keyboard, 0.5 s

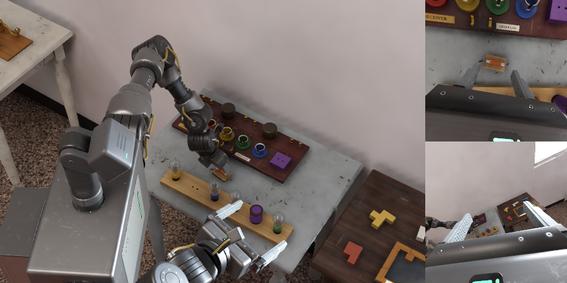R 73 1078 696, 66 32 68, 69 12 -72, 110. L -5 1718 1361, 25 93 28, 74 0 -67, 66. Base. Camera 1798, -1 76 65, 100 1 0

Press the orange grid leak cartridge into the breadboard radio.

L> d11 f42 w11 e1
